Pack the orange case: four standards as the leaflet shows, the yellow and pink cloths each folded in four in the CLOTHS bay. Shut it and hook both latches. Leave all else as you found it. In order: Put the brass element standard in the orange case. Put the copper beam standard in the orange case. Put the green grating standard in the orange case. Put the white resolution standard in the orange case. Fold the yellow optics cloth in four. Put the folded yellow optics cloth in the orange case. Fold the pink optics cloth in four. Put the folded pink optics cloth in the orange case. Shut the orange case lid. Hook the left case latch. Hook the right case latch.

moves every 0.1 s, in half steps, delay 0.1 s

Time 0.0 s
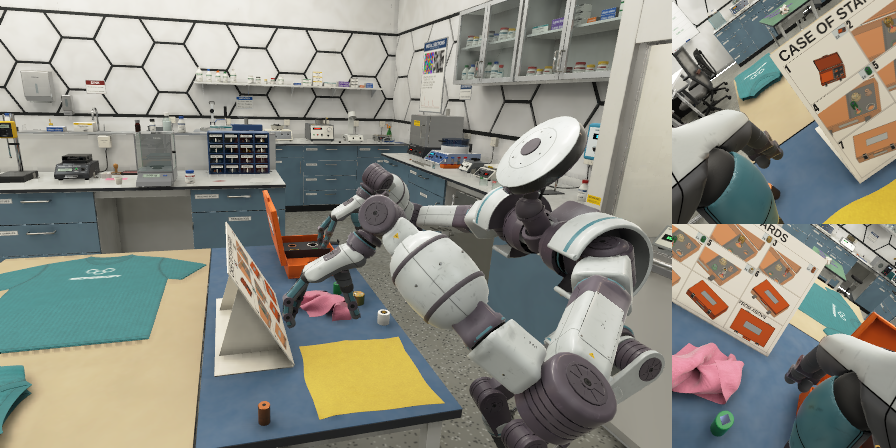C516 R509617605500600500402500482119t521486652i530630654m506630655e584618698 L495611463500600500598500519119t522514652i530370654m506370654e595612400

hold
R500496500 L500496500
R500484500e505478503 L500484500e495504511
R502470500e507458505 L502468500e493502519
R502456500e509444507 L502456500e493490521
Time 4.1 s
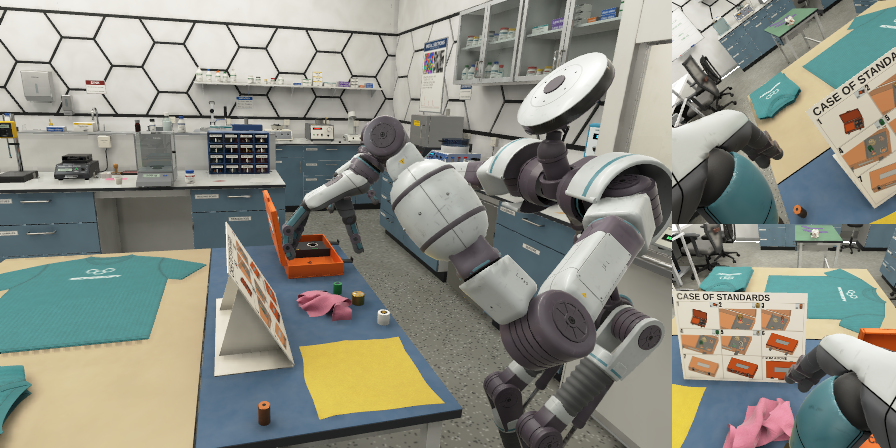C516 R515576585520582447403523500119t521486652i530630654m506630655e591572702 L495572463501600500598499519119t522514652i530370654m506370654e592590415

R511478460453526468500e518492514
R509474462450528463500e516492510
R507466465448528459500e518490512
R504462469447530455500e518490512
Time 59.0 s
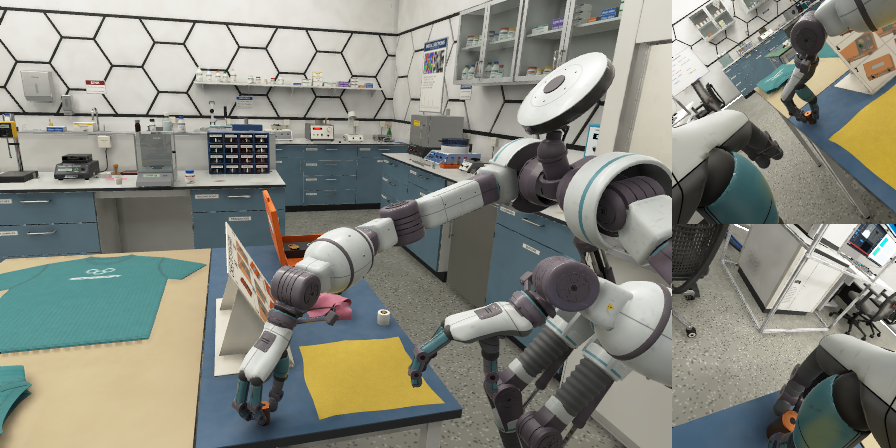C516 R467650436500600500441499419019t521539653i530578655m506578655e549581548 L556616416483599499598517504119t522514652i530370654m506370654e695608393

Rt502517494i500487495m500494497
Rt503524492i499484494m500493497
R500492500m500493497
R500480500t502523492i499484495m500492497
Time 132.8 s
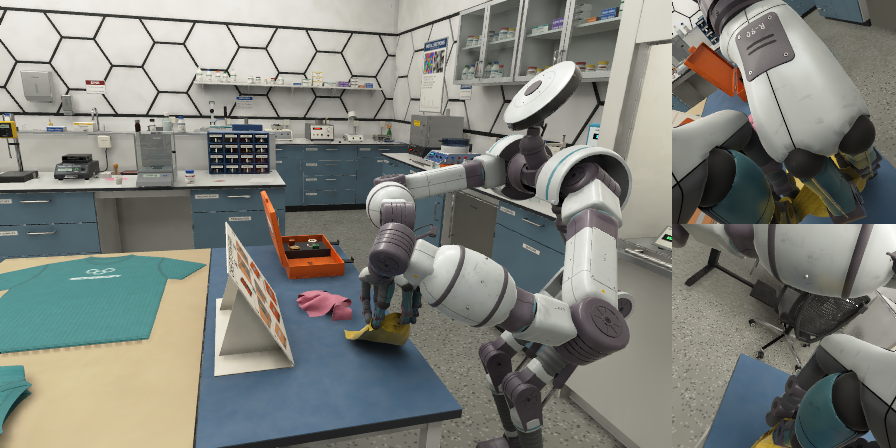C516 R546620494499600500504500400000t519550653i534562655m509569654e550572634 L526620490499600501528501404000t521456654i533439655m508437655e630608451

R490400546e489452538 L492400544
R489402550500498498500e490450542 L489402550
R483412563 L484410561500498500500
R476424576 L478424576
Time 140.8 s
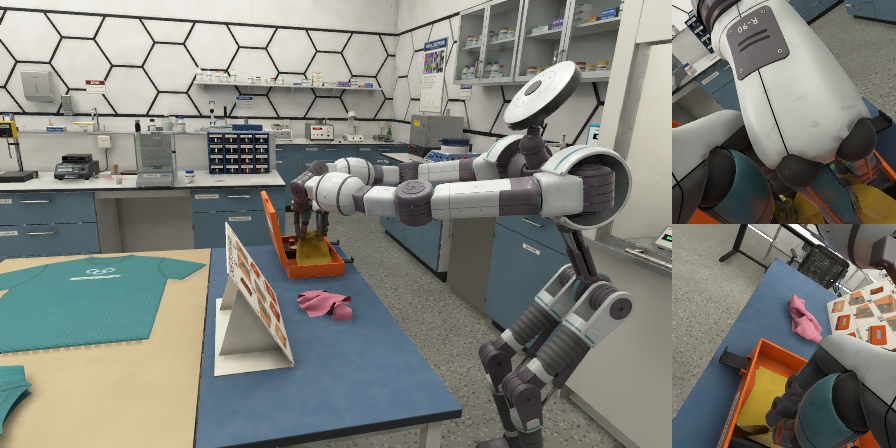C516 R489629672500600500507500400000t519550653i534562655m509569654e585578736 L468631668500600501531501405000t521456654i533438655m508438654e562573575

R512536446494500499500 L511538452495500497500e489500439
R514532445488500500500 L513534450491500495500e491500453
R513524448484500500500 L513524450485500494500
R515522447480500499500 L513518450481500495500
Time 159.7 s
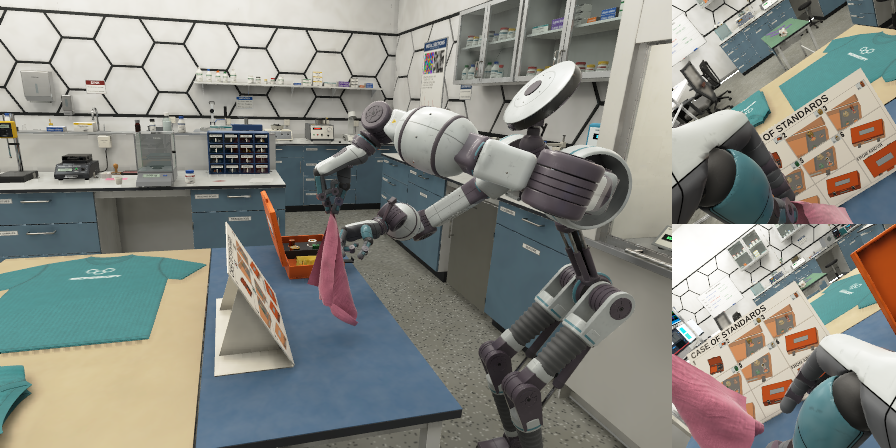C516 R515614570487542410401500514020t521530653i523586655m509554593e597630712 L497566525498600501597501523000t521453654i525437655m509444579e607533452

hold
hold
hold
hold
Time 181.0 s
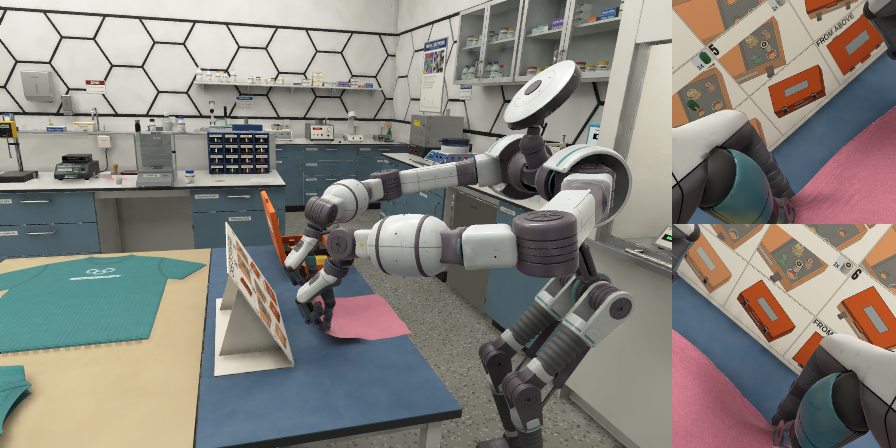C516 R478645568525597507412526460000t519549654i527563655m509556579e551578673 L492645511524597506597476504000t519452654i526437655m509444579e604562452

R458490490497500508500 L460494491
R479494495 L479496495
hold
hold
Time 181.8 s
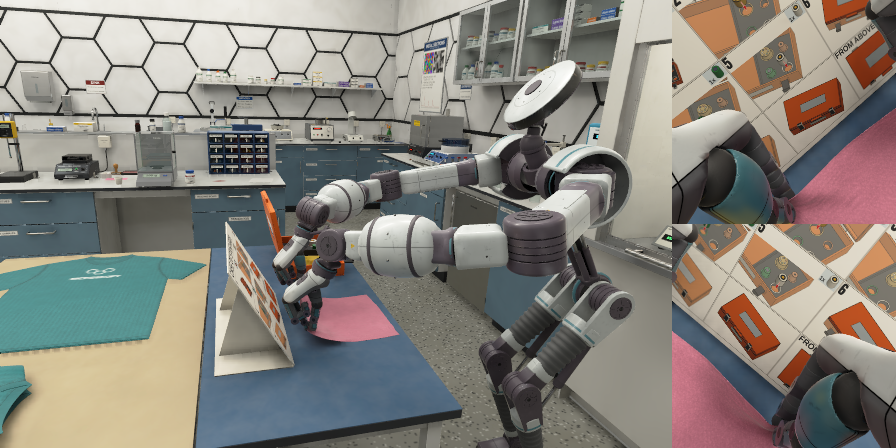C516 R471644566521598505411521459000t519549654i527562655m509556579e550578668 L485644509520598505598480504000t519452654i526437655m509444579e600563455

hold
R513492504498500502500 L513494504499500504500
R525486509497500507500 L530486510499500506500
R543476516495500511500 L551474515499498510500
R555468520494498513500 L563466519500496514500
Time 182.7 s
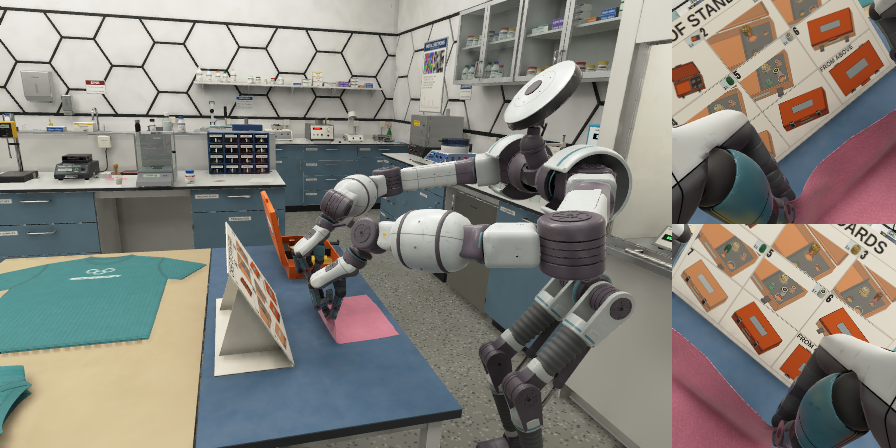C516 R486635572506600499410505457000t519548654i527562654m509556579e556577691 L502635515504600505600496507000t519452654i526437655m509444579e618560443

R572482526491498520500e535512574 L578484523499496520500
R577494528489498524500e541522575 L580494523500496526500
R581518527488500528500 L582516523498498531500
R578530523486500530500 L578532521497498533500
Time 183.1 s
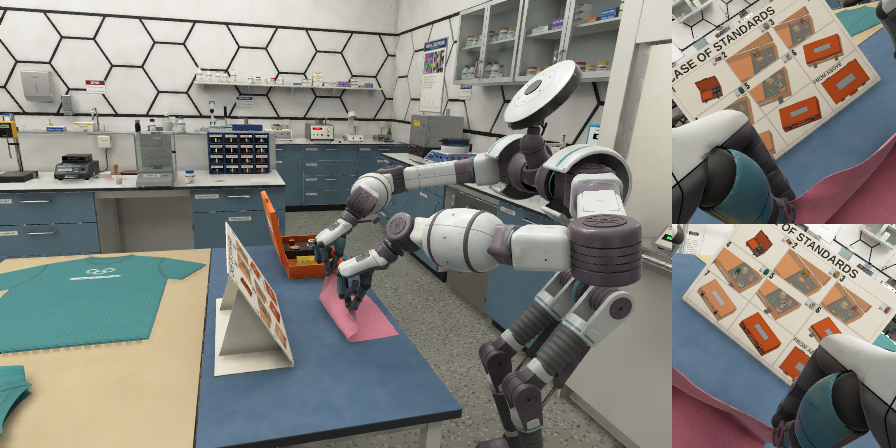C516 R501632578491599492411488457000t519548654i527562654m509556579e564581707 L517632520487599503599513510000t519452654i526437655m509444579e631563437

R574544520484500531500 L575546518497498535500
R572548520484502531500e562572552 L571550516497500535500
R572554520486502528500e565572547 L571552516499500533500
R569552518488500528500e566570539 L569552518498500529500
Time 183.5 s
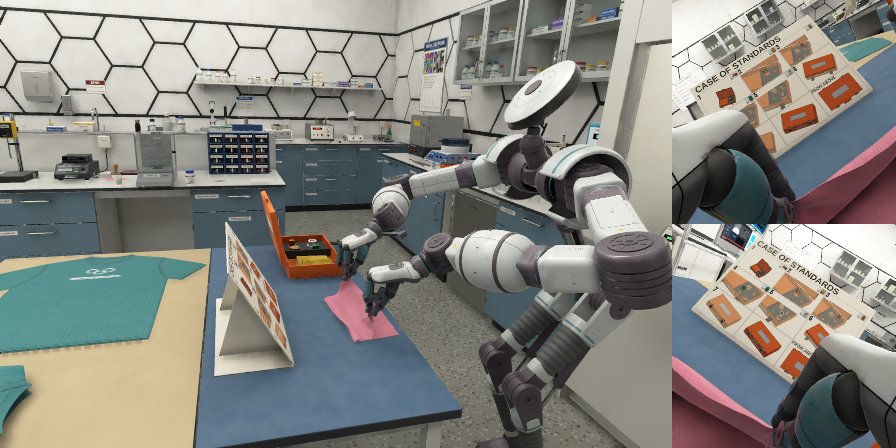C516 R513639581472594482415467459000t519548654i527561654m509556579e573592716 L530639523466594500594534510000t519452654i526437655m509444579e639570434

R563550517489500524500e563566529 L565552515497498525500
R557548514491502520500e558560524 L557548514497498523500
R542538512494502515500e545546518 L542540510498500516500
R527528508495500511500 L527528506499500510500
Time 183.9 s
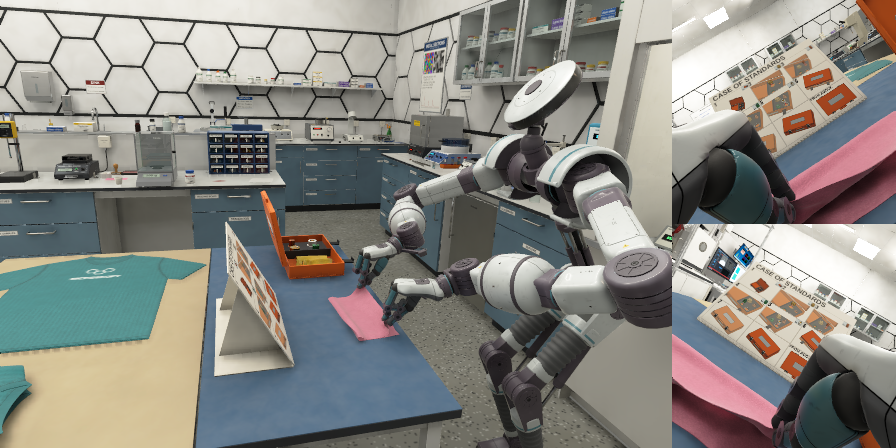C516 R527648585456586475422449464000t519548654i527561654m509556579e588607724 L543648528448585498585552509000t519452654i526437655m509444579e646579434

R513516504 L512516502
hold
L500502500
hold
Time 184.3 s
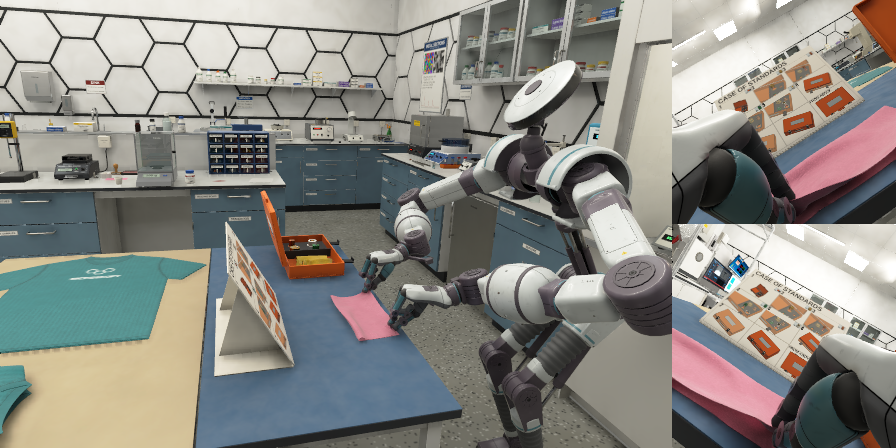C516 R529651586453584473424446464000t519548654i527561654m509556579e590609725 L546651528445584498583555509000t519452654i526437655m509444579e647581434

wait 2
Rt505519494i502485494m500500501 Lt505483494i503516494m500500501
Rt504507497i500499499m500499506 Lt503495497i500502498m500501506
Rt503492499i497515502m500501509 Lt503508499i498487500m500502510
Rt502488499i495522502m500499511 Lt502511500i496479502m500500508
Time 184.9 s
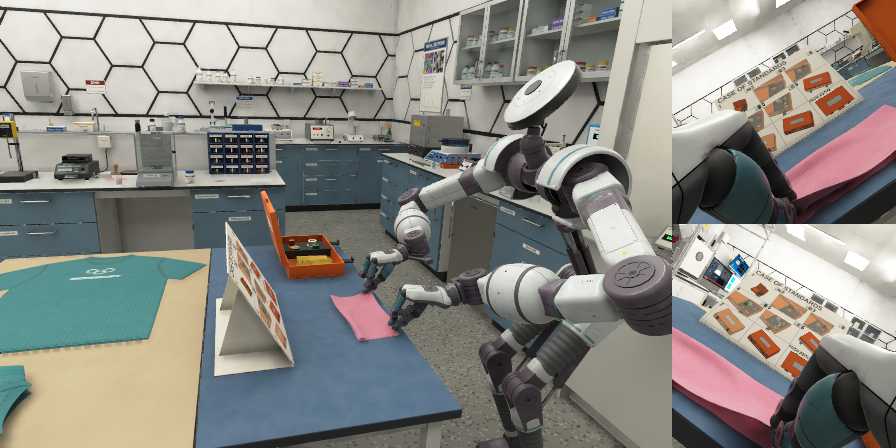C516 R529651586453584473424446464000t518546654i528560654m509555582e590609725 L546651528445584498583555509000t519455653i526439654m509445583e647581434

Rt504489499i495524501m500499509 Lt503512500i496475500m500500508
Rt501493500i497516499 Lt500507500i498490499
Rt500498500i499503498 Li500499499m500500503
hold
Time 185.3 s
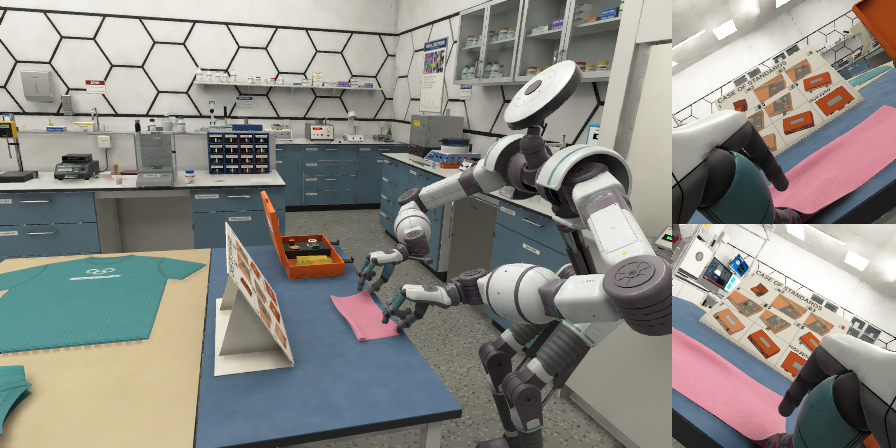C516 R529651586453584473424446464014t522535653i523585656m509554593e590609725 L546651528445584498583555509012t521464653i523416655m509446592e647581434

R502500502 L504500497i500502500
R507498509 L512498496
R517490518502500498500 L523490493500500498500t500502501
R522478527505500491500 L533478489501500492500t500501501
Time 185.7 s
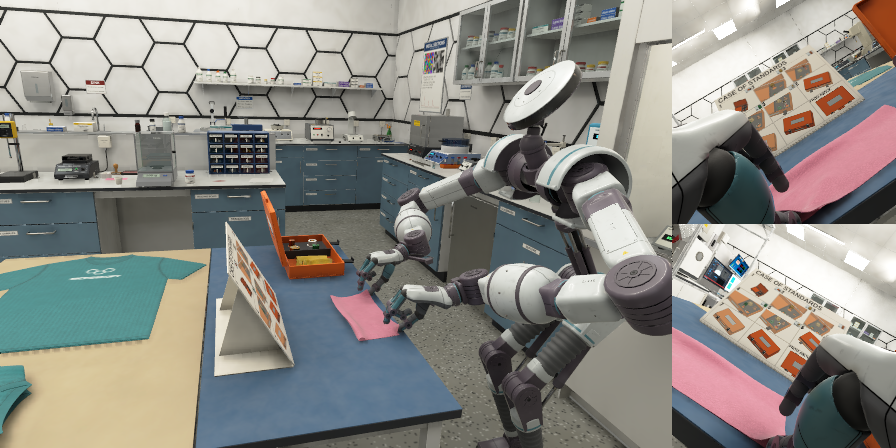C516 R530651587453584473424446464013t521535653i523582654m509554593e591608727 L547651528446584498583554509012t521465653i523419655m509446592e649580434

R520466527508500483500 L532468485501500482500e528456484
R511458523512500474500 L522460487502502471500t500499500
R503456510516496471500e458428500 L506456487501506465500
R497456496516492469500e448426489 L494456487499510466500
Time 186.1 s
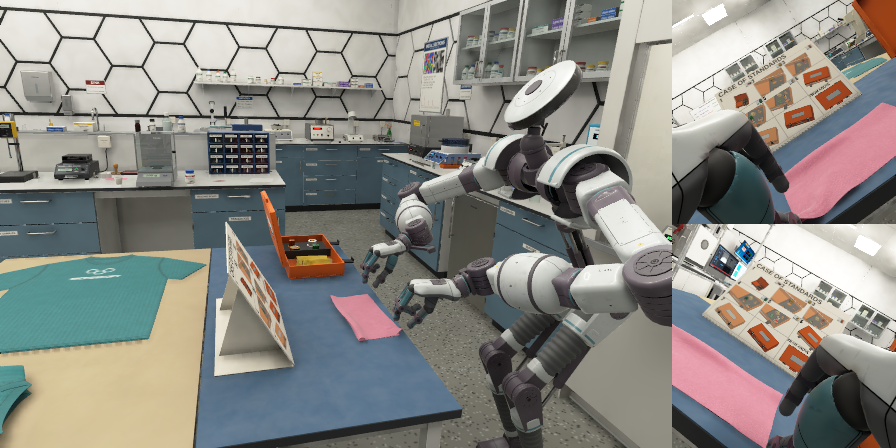C516 R534644592464591479418459461013t521535653i523582654m509554593e587597729 L553644525458591500590542509013t521466654i523419655m509446592e654570431

R495460482516486473500 L481460482498516470500
R494466471515482480500 L471470482497524476500
R492472459512476486500 L460476477497530482500
R491480453510474488500 L456482478496534486500
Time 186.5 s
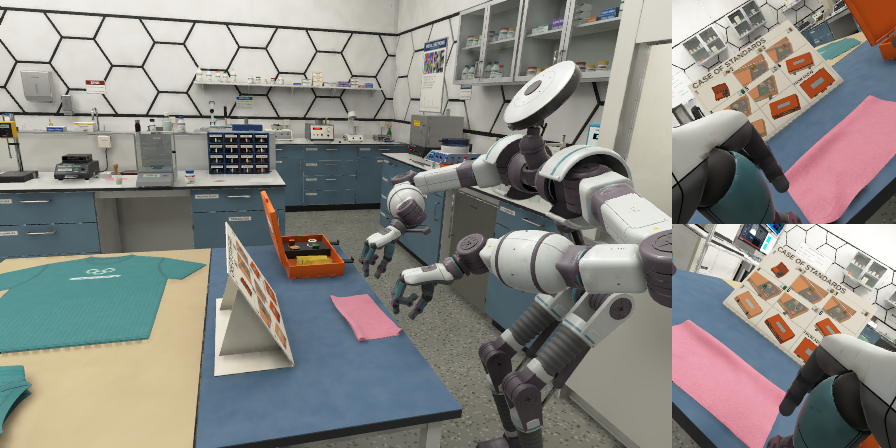C516 R534637589481597487417477449013t521535653i523582654m509554593e577586724 L550638522476597502597524496013t521465654i523419655m509446592e656563429

R491482449509472491500e458462463 L454484476496534488500
R489482449507472493500e460460461 L454486476497534490500
R489482449507472493500 L454486476497534490500
R491484451509472493500 L454486478495536491500
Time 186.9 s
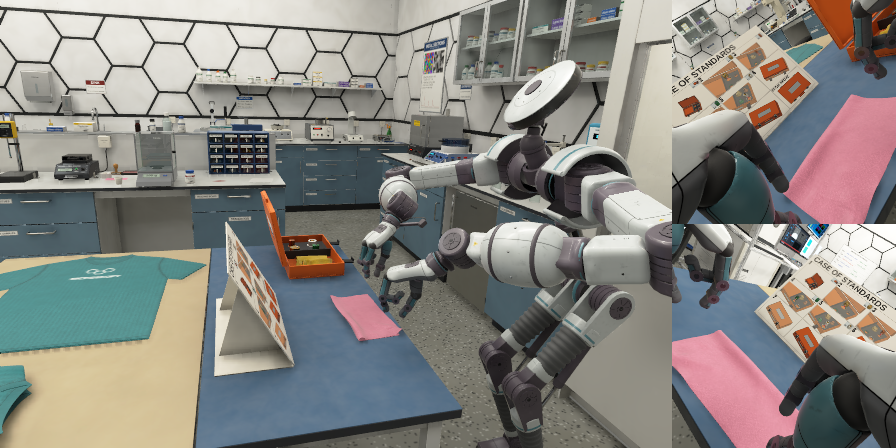C516 R532633578489599490428485432013t521535653i523582654m509554593e569579716 L541634517485599504595515473013t521465654i523419655m509446592e654559429

R491482451509472493500 L454486478495536491500
R491482449507472493500 L454488478497534490500
R491484451507474493500 L454488478497534490500
R493484452507474493500e467466450 L457486480495532491500e453484513
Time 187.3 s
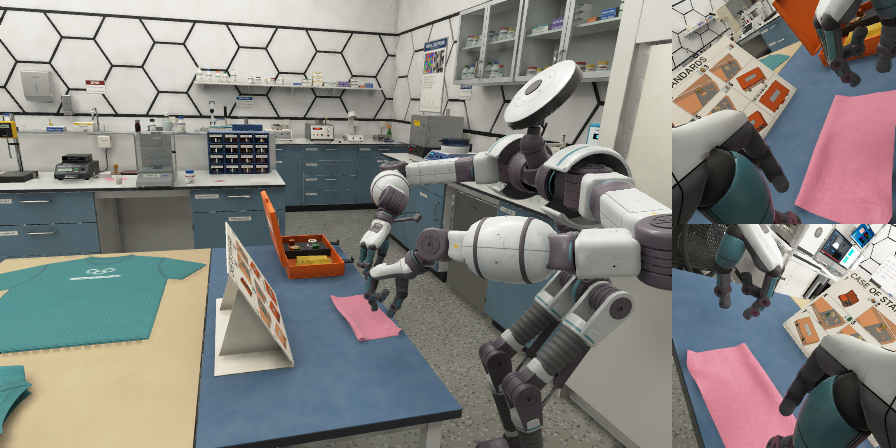C516 R531630568495600495442493419013t521535653i523582654m509554593e561572706 L532632512493600503586508450013t521465654i523419655m509446592e647557431

R494486458507478493500 L463488483495528491500
R493488467505482495500 L470490486497524492500
R497492476504488497500 L480494491499516496500
L492498497500508498500
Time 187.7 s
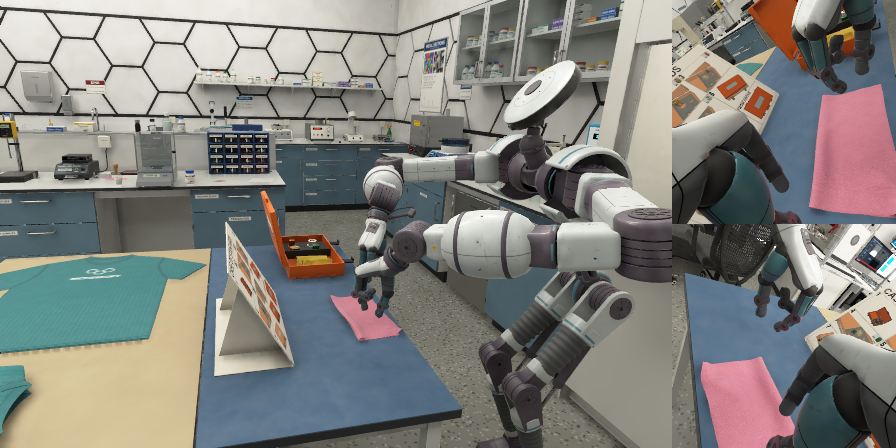C516 R530628561500600499454499411013t521535653i523582654m509554593e557568699 L526630509499600501576502435013t521465654i523419655m509446592e640555433

L500500500
hold
hold
hold
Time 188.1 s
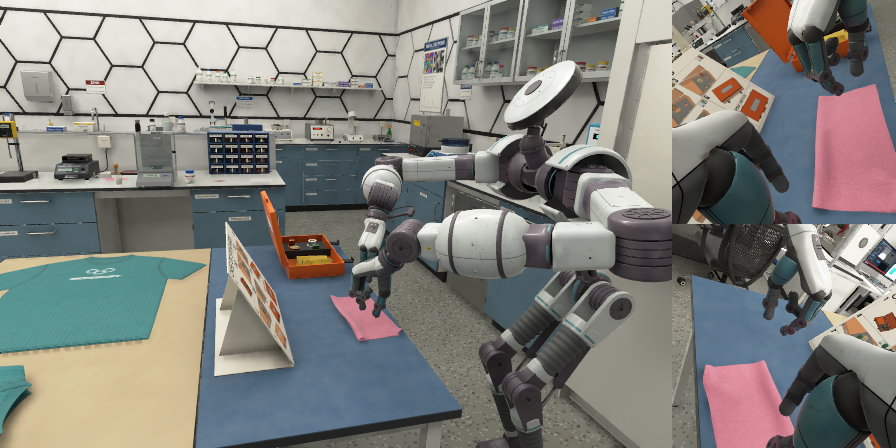C516 R530627560500600500456500410013t521535653i523582654m509554593e557568697 L525629508500600501574501433013t521465654i523419655m509446592e639555433

hold
Lt500505501i500493502m499500505
Lt500519502i500478503m498494527
Lt500536501i507463501m498466552
Lt500540498i507464498m500438552
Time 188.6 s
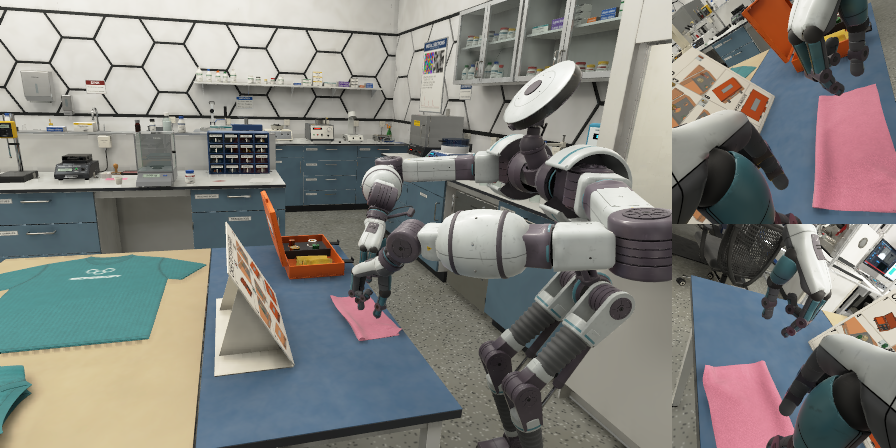C516 R530627560500600500456500410013t521535653i523582654m509554593e557568697 L525630508500600501574501433024t521472655i523410657m507446602e639555433

Lt501529496i507477497m502439531
Li505488497m502459509
Lt500506498m501480500
Li502497499
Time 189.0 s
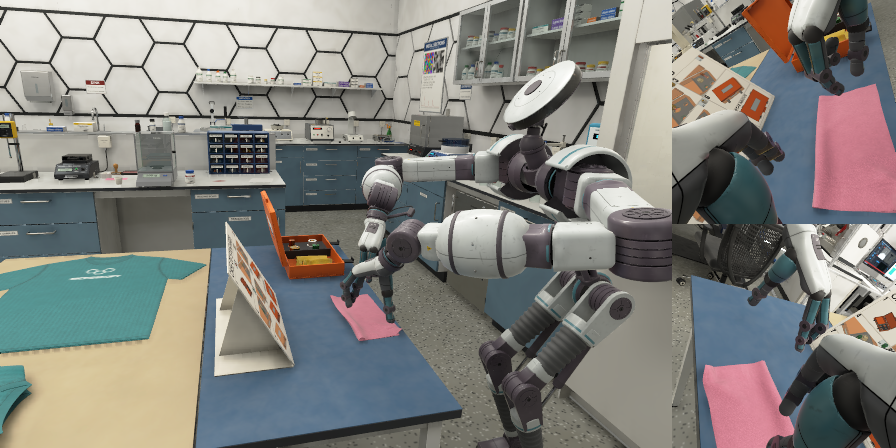C516 R530627560500600500456500410013t521535653i523582654m509554593e557568697 L525630508500600501574501433115t522512652i532373655m509379655e639555433

Lm500496500
Ri500500501
Rt500493502i500509503m499501507
Rt499477503i503524503m498507529
Rt500466501i506535500m498536553
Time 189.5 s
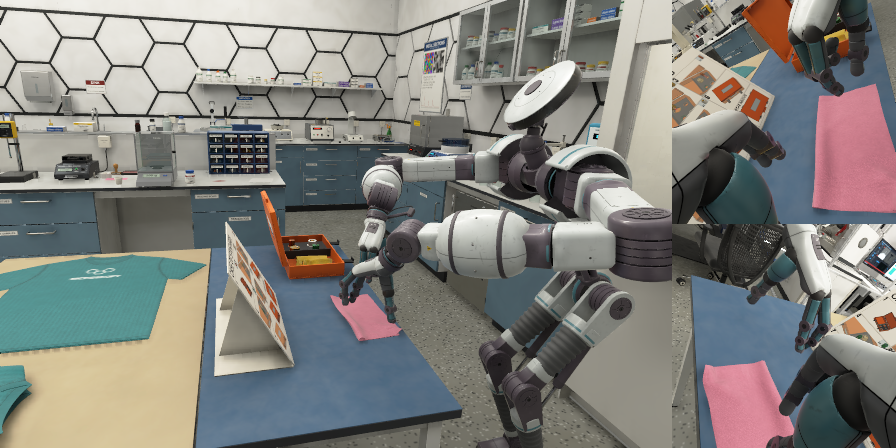C516 R530627560500600500456500410016t521533654i523584656m508554595e557568697 L525630508500600501574501433119t521514652i533372654m509370655e639555433

Rt501464498i509534497m502562550
Rt501472496i505521497m502560528
Ri505512497m501537506
Rm500520500
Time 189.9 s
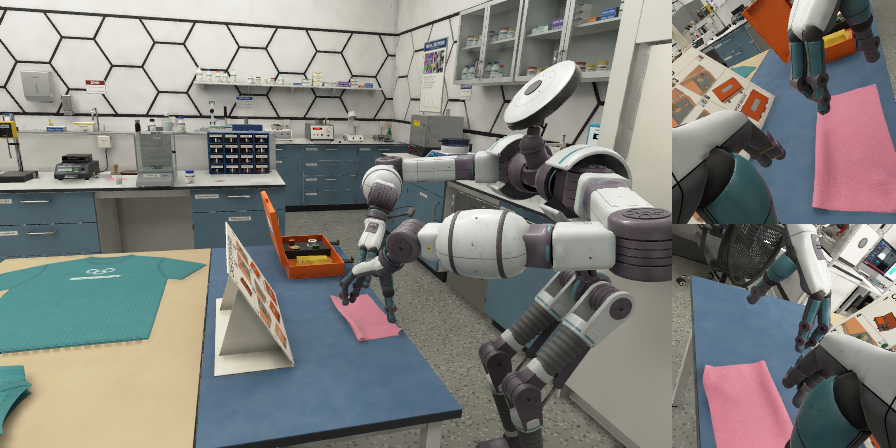C516 R530627560500600500456500410105t522492654i531625655m509611654e557568697 L525630508500600501574501433119t521514652i533372654m509370655e639555433

Rm500510500
hold
R501502496500496500500t500503501i500500499m500494501 L500502502t500491502i500502500m500503500
R505508481500490500500t500506501i500497499m500490500 L499506506500506500500t500488502i500506500m500506500
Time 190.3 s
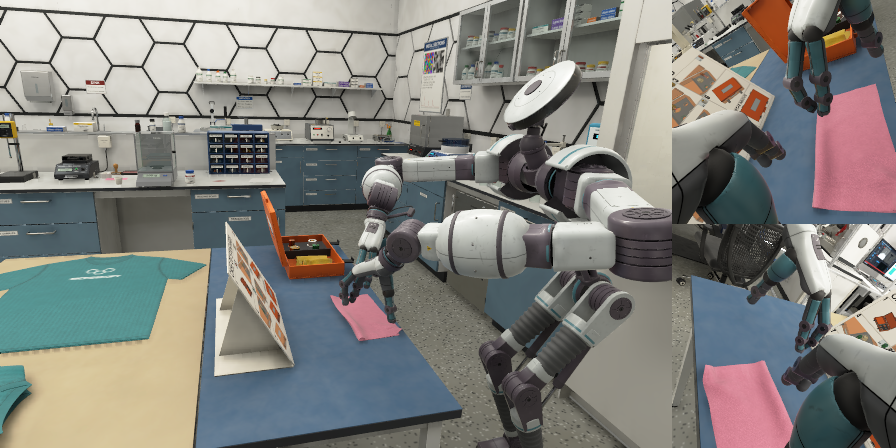C516 R530627560500600500456500410119t522486652i534625655m509630654e557568697 L525630508500600501574501433119t521514652i533372654m509370655e639555433

R510514468500484500500t500509501i500495499m500488500 L499508510500510500500t500486501i500508500m500509500
R511518464500480500500t500510501i500493499m500490500 L497510508500510500500t500488500i501508499m500510500
R511518464500480500500t500510500i500492499m500490500e489504467 L497510508500510502500t500490500i501508499m500511500
R513518464500482500500t500510500i500491500m500489500e489504465 L497510510500510502500t500490500i500509500m500511500
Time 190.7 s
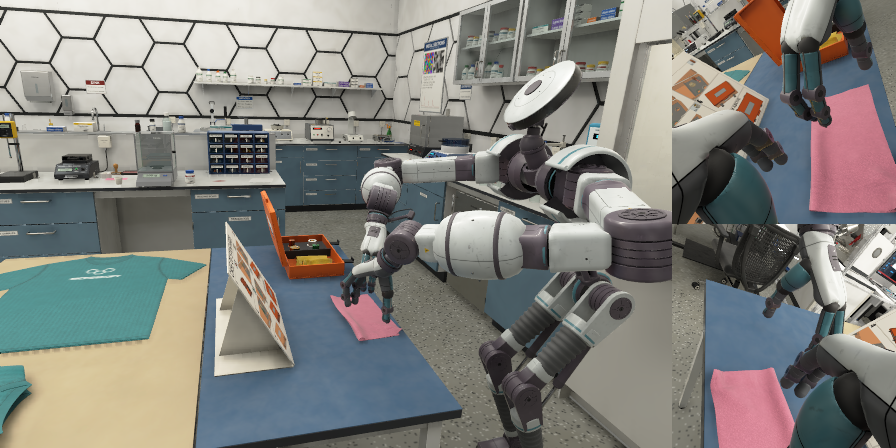C516 R532629555500600500465500406101t522496653i533618655m509617655e555569693 L525631510500600501570501429097t521498653i533382655m509379655e637556434

R513516464502482500500t500511500i500490500m500489500e489506467 L498510512500512500500t500489500i500509500m500511500
R513518466502480500500t500511500i500490500m500489500e489508465 L500512512500512500500t500489500i500510500m500511500
R511516464500480500500t500511500i500490500m500489500e489506465 L497510510500510500500t500490500i500510500m500511500
R511516464500480500500t500510500i500490500m500494500 L497510508502510500500t500492500i500511500m500510500
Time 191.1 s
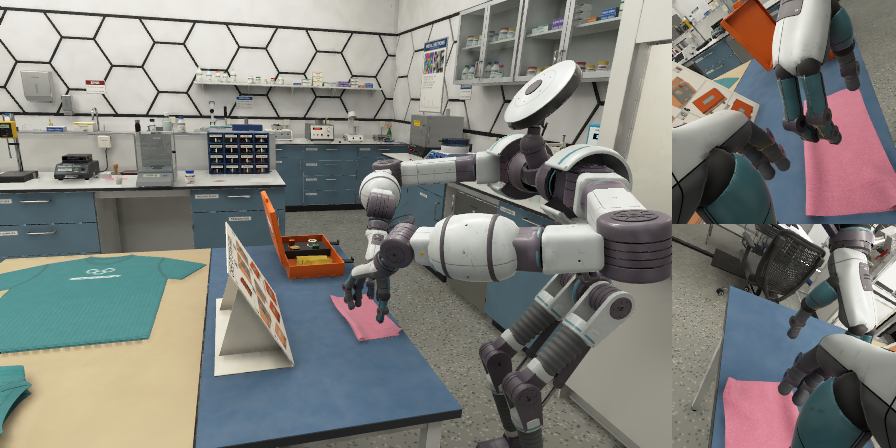C516 R535633548500600501478501402075t522509653i533605655m509603655e553570686 L524633512499600501564501424071t521485653i534394655m509394655e635557435

R513516464500482500500t500510500i500495500m500495500 L499510510502510500500t500499500i500505500m500505500
R513514464500482500500t500502500i500495500m500496500 L499510510500510500500t500499500i500505500m500505500
R513516464500482500500t500502500i500496500 L500510512500510500500t500503500i500501500m500501500
R511516464500480500500t500499500i500499500m500499500 L497510510500512500500t500497500i500503500m500502500
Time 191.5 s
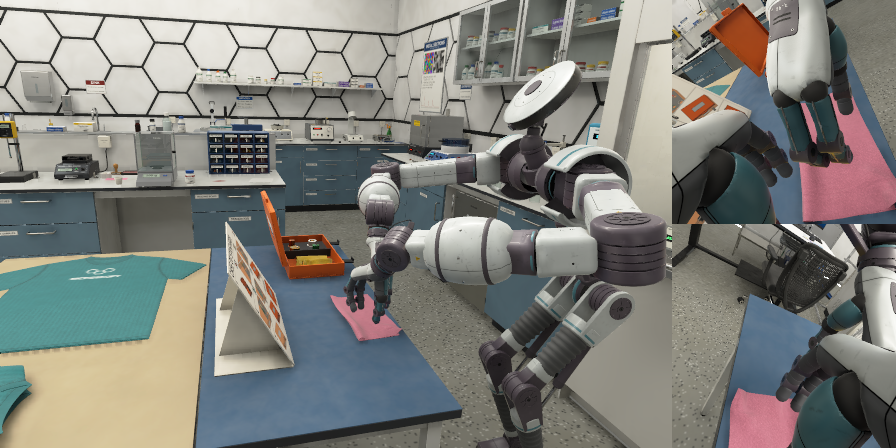C516 R537636540500600501492501400055t522520653i533597655m509595655e551572678 L524635514499600502559502419056t521480653i534404655m509403655e633558436

R511518464500480500500t500506499i500498499m500497499 L498514512500514500500t500501500i500501500
R511520466500482500500t500502500i500499500m501500500 L496520517500518502500t500499500e477506511
R512522468500484500500t500502500m500499500 L497528523502522502500t500493499i500504499m500504499e472510514
R509524475500486500500m500501500 L497534523502522500500t500499500i500501500m500501500
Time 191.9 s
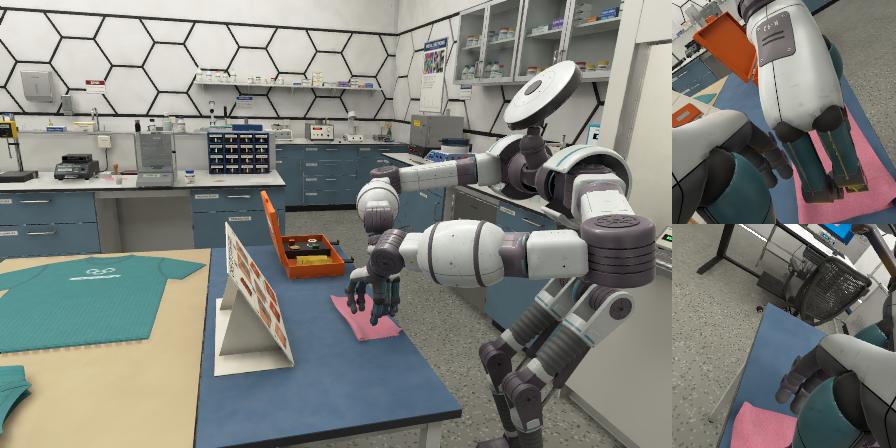C516 R540640533500600501505501400050t522522653i533593654m509592654e550575670 L523638517499600502550502414054t521480653i534406655m509405655e629560437

R509530479500488498500 L499540518500518500500t500498500i500501500m500501500
R504534485500492500500 L498538514500514500500t500501500i500499500
R505536489e502514484 L497538508500508500500
R501534494500498500500 L499538504500504500500
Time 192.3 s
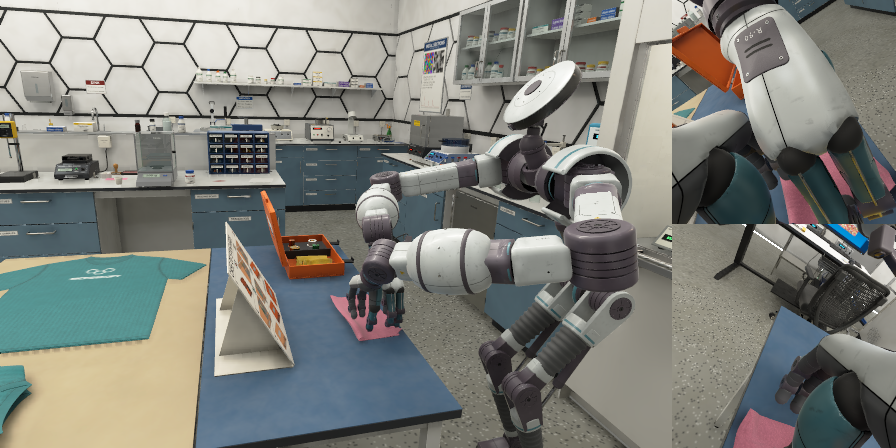C516 R542646529500600501514501401051t522522653i533593655m509593654e550580664 L523645521499600503538503408049t521477653i534407655m509406654e624564440

R502528498 L500530502
L502518500
L500504500
hold
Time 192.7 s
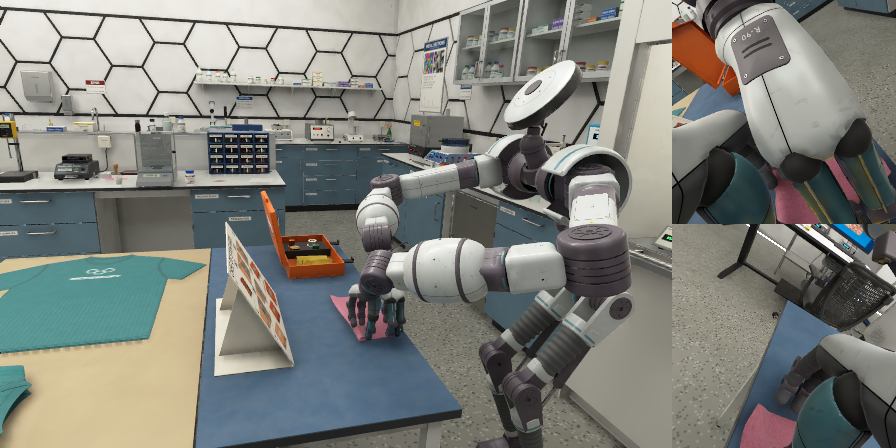C516 R542652528500600501515501401051t522522653i533593655m509593654e551582663 L523652521500600503537503407049t521477653i534407654m509406654e622566441

R500500500
R498504500 L500504500
R498512500 L500512500499500504500
R500518500502500498500 L500516500497500507500
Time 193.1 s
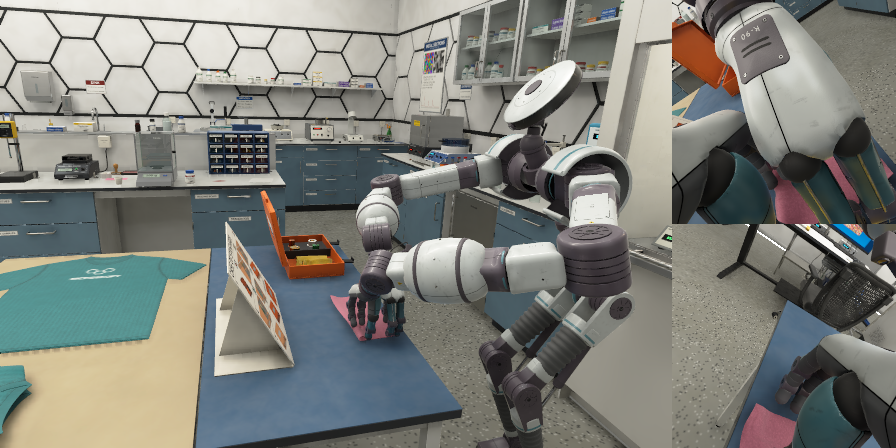C516 R542651528500600501515501401051t522522653i533593655m509593654e551582663 L523652521500600503537503407049t521477653i534407654m509406654e622567441

R500514500 L502514500
R500508500 L500508500
R500508500 L500508500t500501500
Rt499501500i501500500
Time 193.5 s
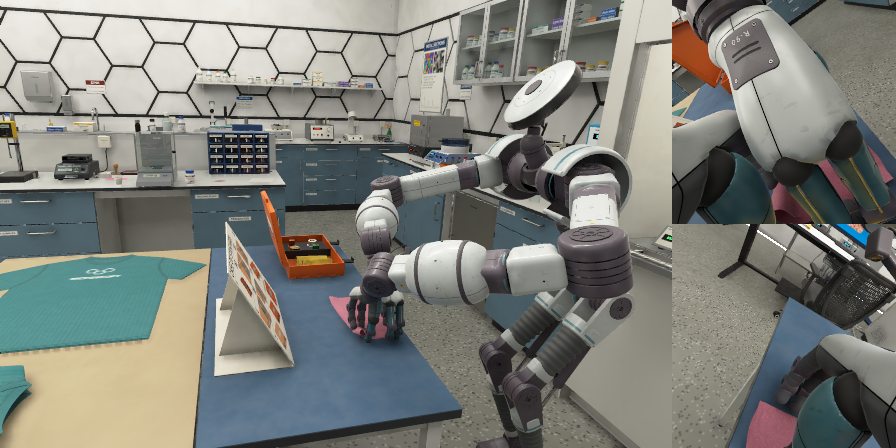C516 R542654528501600502515502401050t522522653i533593655m509593654e551584662 L523654521497600501537503407049t521477653i534407654m509407654e623567441

hold
hold
L500508498t500500501
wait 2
Rm500500501
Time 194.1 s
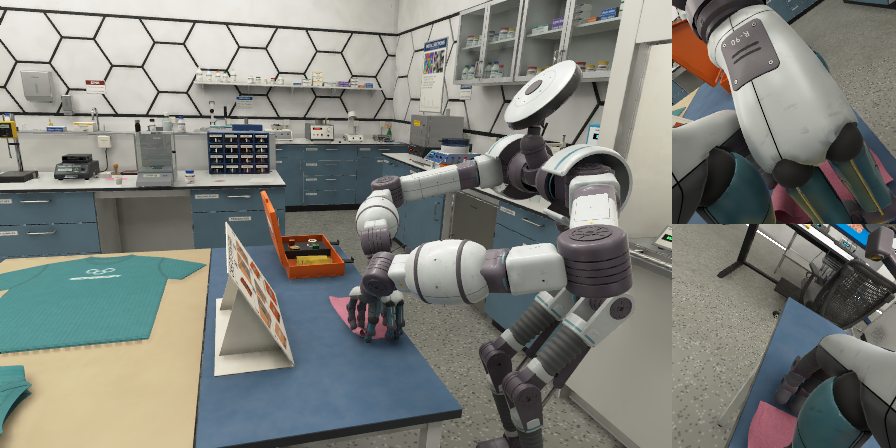C516 R542654528501600502514502401050t522522653i534593655m509593654e551584662 L523654522497600501537502407049t521477653i534407654m509407654e623567441

Lt500501500
hold
Rt499502500 Lt500502500
Rm500501501 L500508498500500500500
Ri500501500
hold
Rm500501500
